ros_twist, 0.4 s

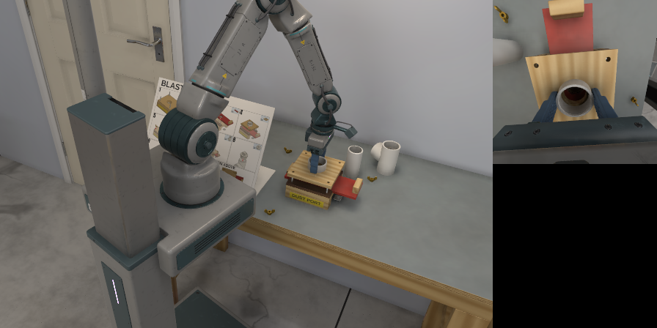R 462 -127 109, 0 0 -100, -97 -26 0, 57. Base. Camera -551 -699 944, 61 52 -59, 66 -75 2

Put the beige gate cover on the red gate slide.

twist: {linear: {x: -0.001, y: 0.001, z: -0.044}, angular: {x: 0.00, y: 0.00, z: 0.00}}
gripper: {position: 0.046}
cmd_vel: {linear: {x: 0.000, y: 0.000}, angular: {z: 0.000}}
